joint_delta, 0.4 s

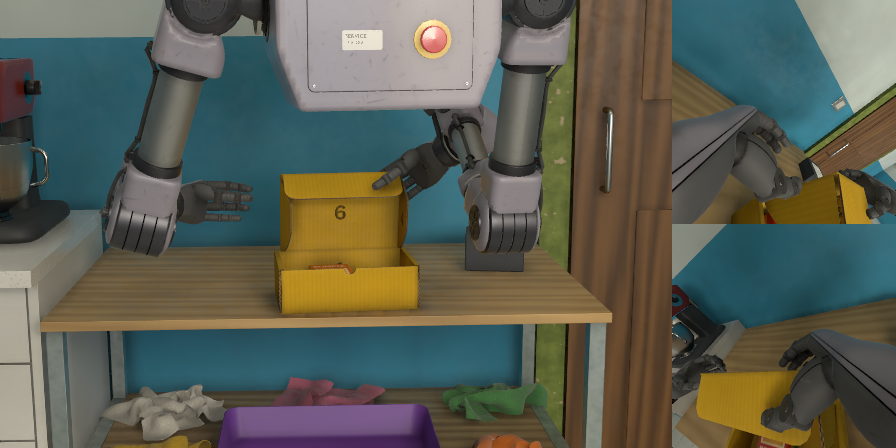R joints 9 -1 114 41 -82 38, 512 -97 1026, -7 85 -52, 98 -4 -20, 63, tips 17 6 125, 24 84 126, 5 85 125, -14 85 122, -36 85 109. L joints 12 16 88 95 -58 12, 555 144 1010, -5 -100 -8, -100 5 0, 43, tips 15 -18 125, 23 -76 125, 5 -76 125, -13 -76 122, -34 -77 110. Torso joints 537. Base. Camera -1349 264 1309, 97 -15 -18, -15 -99 -1

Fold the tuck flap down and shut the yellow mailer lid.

R365502562555683310502t497501500i501502500m500502500r499502500l500502500 L500500500499501500501t500501500i500500500m500500500r500500500l500500500 B500500500
